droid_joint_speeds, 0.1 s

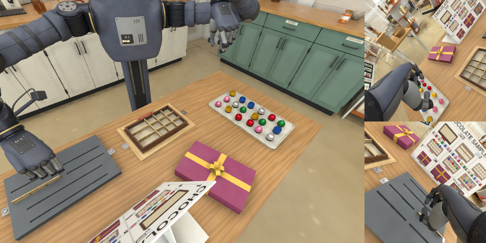R joints 71 57 -67 83 88 -59 -15, 624 -312 52, 0 0 -100, 80 59 0, 1, tips 18 35 107, 19 59 107, 6 43 74, -10 40 66, -21 39 60. L joints 102 63 -66 125 82 -98 58, 452 246 264, 0 0 -100, -100 0 0, 22, tips 16 -21 106, 17 -73 108, 6 -44 74, -10 -40 66, -22 -39 60. Torso joints 643. Base. Camera 966 -67 515, -64 26 -72, 33 94 4

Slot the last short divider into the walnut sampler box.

[-0.10, 0.04, 0.01, -0.29, -0.25, 0.20, 0.38, 0.98, 0.000, 0.000, 0.000, 0.000, 0.000, 0.000, 0.000, 0.000, 0.000, 0.000, 0.000, 0.000, 0.000, 0.000, 0.000, 0.00, 0.00, 0.00, -0.01, 0.00, 0.00, 0.00, 0.77, 0.000, 0.000, 0.000, 0.000, 0.000, 0.000, 0.000, 0.000, 0.000, 0.000, 0.000, 0.000, 0.000, 0.000, 0.000, 0.000, 0.000, 0.000, 0.00]
